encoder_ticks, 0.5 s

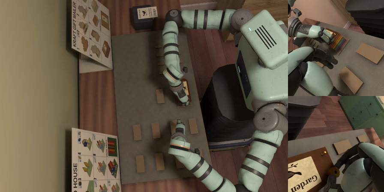R joints 88 40 -72 108 120 -73 -12, 385 26 71, 5 -10 -99, -41 90 -11, 6, tips 15 26 90, 15 52 92, 5 37 57. L joints 56 72 -36 113 -94 92 100, 424 202 114, 0 0 -100, 20 98 0, 71, tips 13 2 104, 18 -81 105, 3 -81 105. Torso joints 194. Base. Camera 561 431 1248, 1 -36 -93, -99 11 -5
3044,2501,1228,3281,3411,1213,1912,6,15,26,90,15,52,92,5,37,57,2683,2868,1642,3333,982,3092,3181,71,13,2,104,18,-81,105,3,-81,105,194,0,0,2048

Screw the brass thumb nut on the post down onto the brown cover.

3120,2533,1123,3484,2949,1177,2993,0,15,31,88,16,45,89,5,37,54,2683,2868,1642,3333,982,3093,3181,71,13,3,104,18,-81,105,3,-81,105,194,0,0,2048
